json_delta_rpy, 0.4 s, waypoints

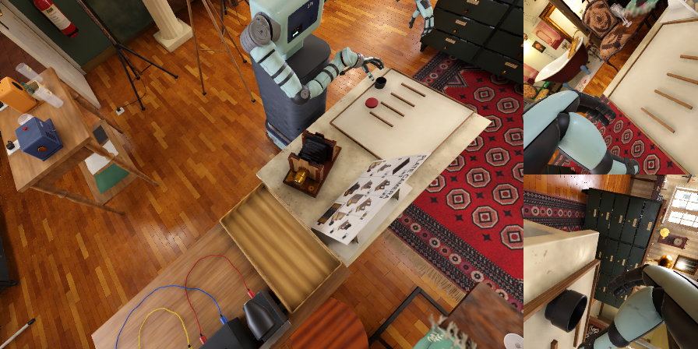R 403 207 81, 80 15 -58, -18 98 0, 72, tips 13 -4 105, 20 80 105, 5 81 105. L 460 335 250, 0 0 -100, -98 17 0, 56, tips 13 -4 104, 20 -74 105, 5 -73 105. Base. Camera 859 -707 1037, -43 13 -89, 64 74 -20

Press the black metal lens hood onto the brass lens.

{"right": {"position": {"x": 19.7, "y": 4.2, "z": -42.4}, "rotation": {"roll": 0.4, "pitch": -0.5, "yaw": 0.0}, "grip": 0.89, "thumb": {"thumb_x": 0.0, "thumb_y": 1.0, "thumb_z": 0.0}, "index": {"index_x": 0.0, "index_y": 1.0, "index_z": 0.0}, "middle": {"middle_x": 0.0, "middle_y": 0.7, "middle_z": 0.0}}, "left": {"position": {"x": 0.1, "y": 0.0, "z": 0.0}, "rotation": {"roll": 0.1, "pitch": 0.0, "yaw": 0.0}, "thumb": {"thumb_x": 0.1, "thumb_y": -0.2, "thumb_z": 0.0}, "index": {"index_x": 0.0, "index_y": 0.6, "index_z": 0.0}, "middle": {"middle_x": 0.0, "middle_y": -0.2, "middle_z": 0.0}}, "base": {"forward": 0.0, "left": 0.1, "turn_left": 0.0}}
